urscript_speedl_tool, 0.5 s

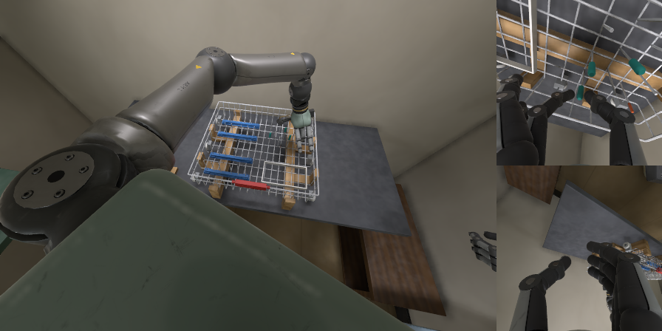R 614 466 61, -13 77 63, -91 16 -38, 25, tips 0 -22 145, 23 20 147, 0 21 146, -23 20 147. L 237 574 513, 24 97 -10, -6 12 99, 14, tips 0 17 145, 23 -88 140, 0 -15 146, -23 -91 138. Base. Camera 733, 0 85 53, 100 0 0

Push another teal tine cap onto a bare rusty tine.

speedl(in_tool([0.000, 0.000, 0.000, 0.00, 0.00, 0.00]), a=5) # right
rq_move(204) # right
set_thumb([0.000, 0.000, 0.000]) # right
set_index([0.000, 0.000, 0.000]) # right
set_middle([0.000, 0.000, 0.000]) # right
set_ring([0.000, 0.000, 0.000]) # right
speedl(in_tool([-0.009, -0.010, -0.024, 0.00, 0.00, 0.00]), a=5) # left
rq_move(227) # left
set_thumb([0.000, -0.003, -0.001]) # left
set_index([0.000, -0.015, -0.010]) # left
set_middle([0.000, 0.000, 0.000]) # left
set_ring([0.000, -0.004, -0.004]) # left
set_base([0.000, 0.000, 0.000])
